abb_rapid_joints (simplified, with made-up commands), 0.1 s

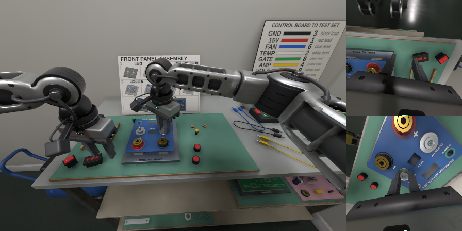R joints 93 9 -86 83 -88 95 -64, 448 18 74, 0 0 -100, 68 74 0, 20. L joints 108 56 -100 127 -79 88 -120, 344 195 79, 0 0 -100, 16 99 0, 44. Torso joints 329. Base. Camera 127 -4 376, 80 -4 -60, -4 -100 0
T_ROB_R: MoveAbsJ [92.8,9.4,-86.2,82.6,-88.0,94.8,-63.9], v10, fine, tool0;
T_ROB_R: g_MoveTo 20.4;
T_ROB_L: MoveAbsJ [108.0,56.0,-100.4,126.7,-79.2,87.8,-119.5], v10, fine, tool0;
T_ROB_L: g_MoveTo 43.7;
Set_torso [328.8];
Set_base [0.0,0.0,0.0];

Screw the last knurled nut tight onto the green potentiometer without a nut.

T_ROB_R: MoveAbsJ [93.0,9.3,-86.4,82.5,-87.7,94.7,-37.6], v10, fine, tool0;
T_ROB_R: g_MoveTo 10.8;
